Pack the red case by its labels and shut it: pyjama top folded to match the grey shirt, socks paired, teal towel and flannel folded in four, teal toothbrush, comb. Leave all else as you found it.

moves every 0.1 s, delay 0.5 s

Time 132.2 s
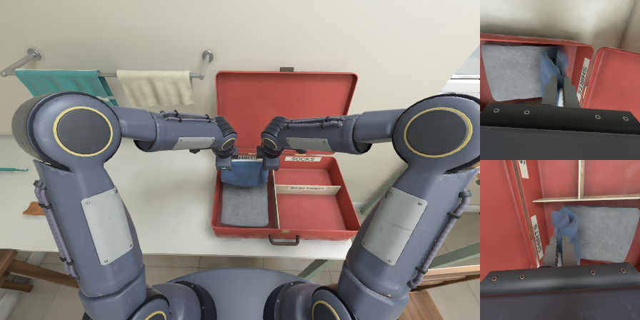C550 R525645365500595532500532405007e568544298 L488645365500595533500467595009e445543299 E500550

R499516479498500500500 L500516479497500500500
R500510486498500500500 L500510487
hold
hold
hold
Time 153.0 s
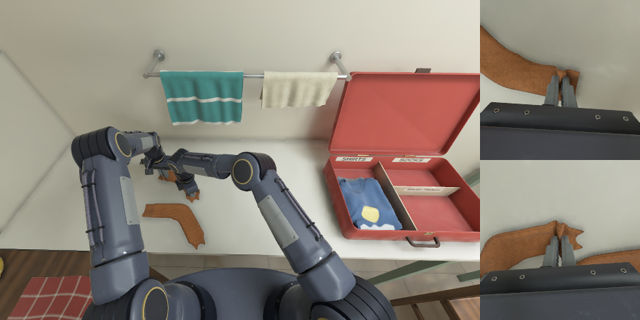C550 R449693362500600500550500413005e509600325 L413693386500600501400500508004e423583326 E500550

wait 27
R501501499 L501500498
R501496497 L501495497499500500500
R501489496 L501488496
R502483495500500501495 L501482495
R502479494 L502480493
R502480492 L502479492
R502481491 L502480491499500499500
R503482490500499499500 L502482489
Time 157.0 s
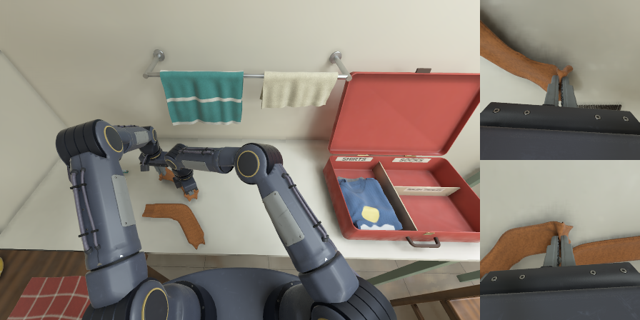C550 R449683358499600500550501413003e513591324 L413682382500600500400500508004e424574321 E500550

R512494477 L511494475500497500500
R513498474499498500500 L510498471500498500500
R514502469 L511501466
R514504467 L511503463
R512505468 L510504464
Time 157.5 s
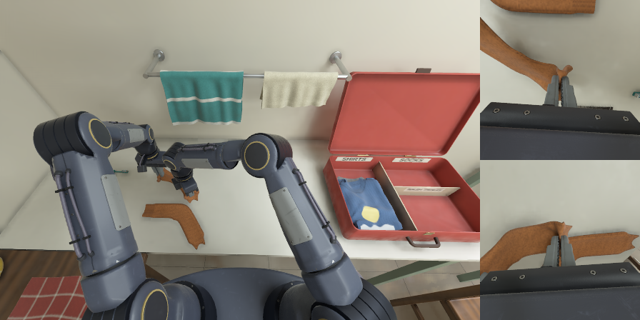C550 R452676352500600500555500417003e517582323 L416675375500600499400500503004e425565316 E500550

R509507471 L507506468
R504510477 L503509475
R498512483 L498512482
R494515487 L494515487
R492517488 L492517489
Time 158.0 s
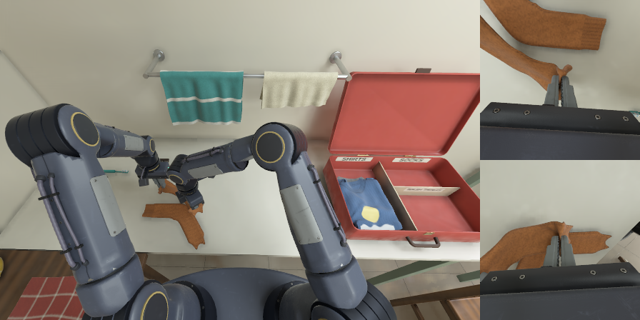C550 R459676337500600500558500419003e522572320 L421675359500600499400500499004e426556309 E500550

R493517490 L493517490
R495514491 L494514491
R496512492 L496512492
R496511493 L497510493
R497509494 L497509494
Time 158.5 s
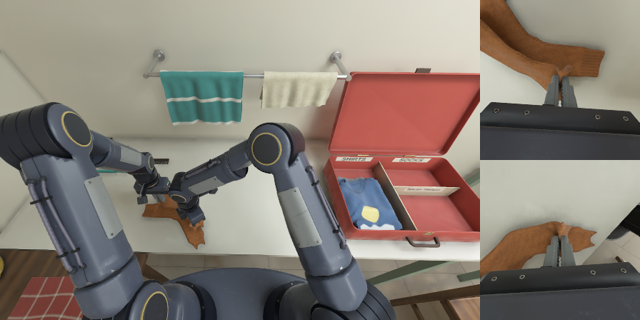C550 R460682326500600500558500419003e518571318 L421681347500600499400500499004e425555307 E500550

R498507495 L497507495
R499504497 L499504496
hold
hold
hold
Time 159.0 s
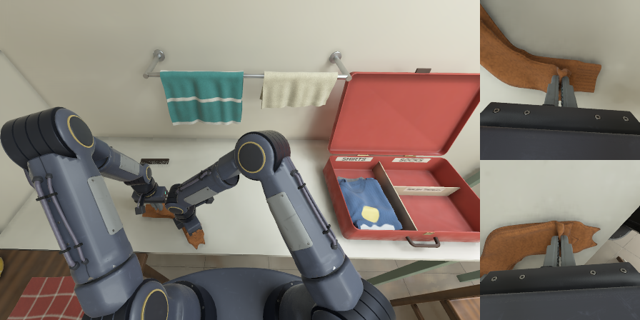C550 R456689322500600500558500419003e512576317 L418689342500600499400500499004e422559310 E500550

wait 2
R501500499
hold
L501500499
R501500499
R502500498501500500510 L500500499500500500510
R503500497 L498500499
R503500495500500500520 L496499499501500500520
R503500495 L495499500
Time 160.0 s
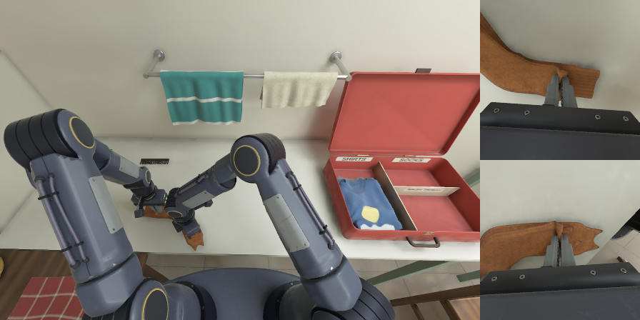C550 R455692321500600500558500419003e511577317 L417691341500600499400500499004e422560311 E500550

R503499495500500501527 L496499500500500500511
R504499495 L496499499
R504499495500500500510 L496499499500500500509
R504500495 L495499499
R503499496 L496499500
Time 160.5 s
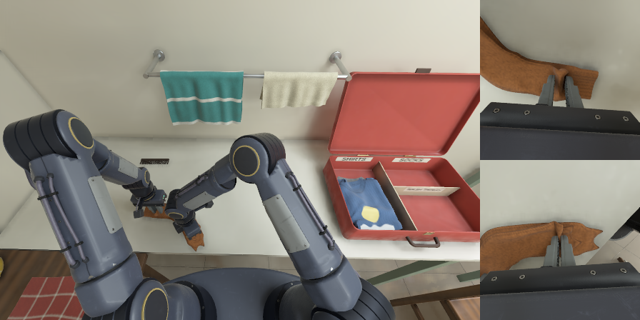C550 R456692320500600500558500419005e510577317 L416691341500600499400500499023e421561310 E500550

L499498500
hold
hold
hold
hold
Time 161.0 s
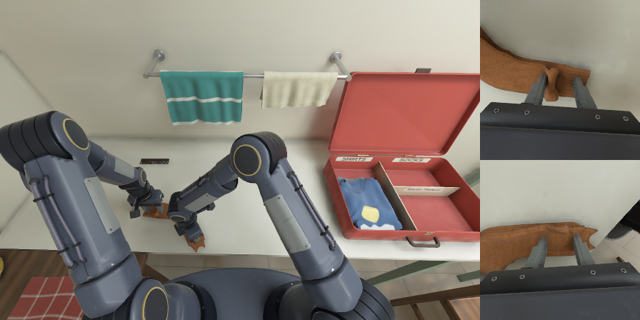C550 R458692318500600500558500418042e511575316 L413691341501600499400501499043e419561310 E500550

R501494499 L501494499
R501488499 L501488499
R501483499 L501483499
R501481499 L501481499501500501500
R501483499 L501482499
R501485500 L501485499
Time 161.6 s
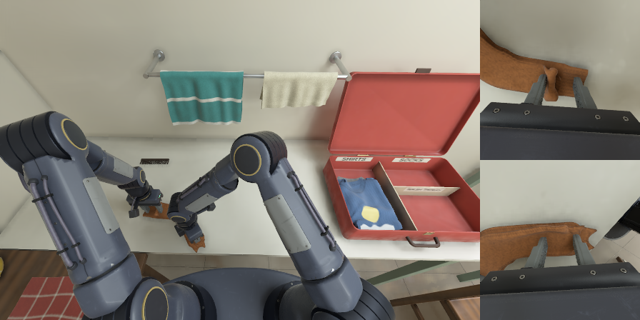C550 R458692317500600500558500418042e511575316 L413691341501600499400501499043e418561309 E500550

R501491499 L500492499
hold
L501499499
hold
hold
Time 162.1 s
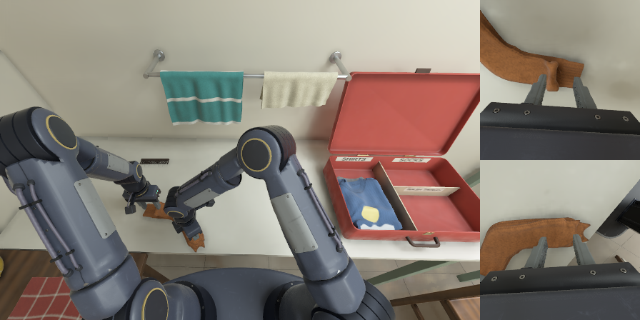C550 R458683317500600500558500419042e514570315 L413682341500600500400500499043e420555304 E500550

L503499500500500500494
L506500501500500500484
L508503502
L508505501500500500473
L506507500
L505509500
